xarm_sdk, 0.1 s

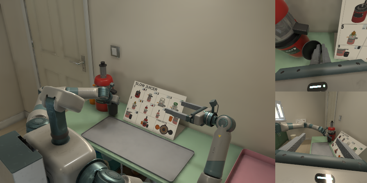R 616 -133 406, -3 100 -7, 99 2 -14, 128. L 769 483 120, 69 27 -67, 36 -93 -1, 8. Camera -309 -742 1057, 65 61 -46, 69 -73 1
right.set_servo_cartesian([616.5, -133.4, 405.5, -117.1, -80.9, 28.6])
right.set_gripper_position(850)
left.set_servo_cartesian([769.2, 483.0, 119.7, -178.8, -48.0, 20.1])
left.set_gripper_position(53)

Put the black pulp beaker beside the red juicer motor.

right.set_servo_cartesian([616.2, -133.7, 405.7, -116.9, -81.0, 28.4])
left.set_servo_cartesian([780.4, 491.1, 116.1, -178.7, -48.3, 20.2])
left.set_gripper_position(2)
